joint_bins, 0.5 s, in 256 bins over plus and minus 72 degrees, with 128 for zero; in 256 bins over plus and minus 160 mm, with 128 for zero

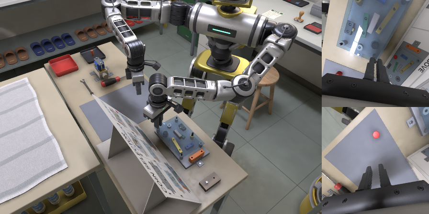R joints 101 63 -105 121 -89 83 -72, 372 -251 96, 0 0 -100, 78 63 0, 18. L joints 73 -10 -72 57 -116 98 139, 477 -95 63, 0 0 -100, 97 -23 0, 7. Torso joints 366. Base. Camera 1008 202 803, -61 -33 -73, -47 88 0

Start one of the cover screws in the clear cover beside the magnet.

128 128 128 128 128 128 128 42 129 128 129 129 129 130 129 0 128 128 128 128
